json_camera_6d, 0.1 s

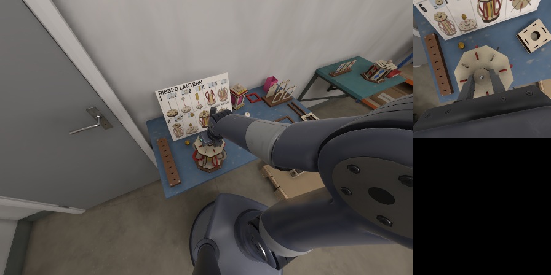R 16 17 628, -14 27 95, 91 -35 24, 36. Base. Camera 717, 0 -56 -83
{"arm": {"position": [0.016, 0.017, 0.628], "rotation": [-0.394, -0.898, 0.195, 0.908, -0.347, 0.236], "gripper": 0.036}, "base": [0.000, 0.000, 0.000]}

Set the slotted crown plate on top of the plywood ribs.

{"arm": {"position": [0.016, 0.017, 0.629], "rotation": [-0.395, -0.898, 0.196, 0.907, -0.347, 0.236], "gripper": 0.052}, "base": [0.000, 0.000, 0.000]}
